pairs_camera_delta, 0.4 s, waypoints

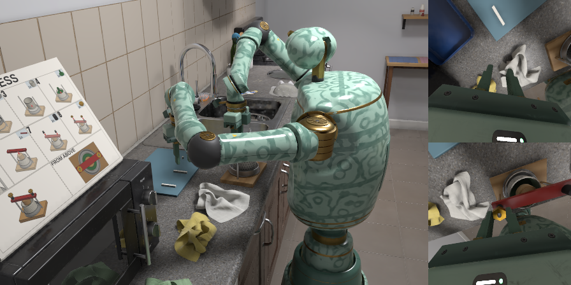R 81 3 1433, 5 93 37, 46 -35 82, 28. L -98 53 1333, 3 92 39, 93 -17 34, 30. Base. Camera 726, -4 -92 -39

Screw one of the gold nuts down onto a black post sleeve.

R: position x=+0 y=-1 z=+0 rotation rx=+1.7 ry=+34.5 rz=+14.4 grip=-3 | L: position x=+0 y=+0 z=+0 rotation rx=-0.1 ry=+0.3 rz=+0.3 | base forward=+1 left=+0 turn_left=+0.0
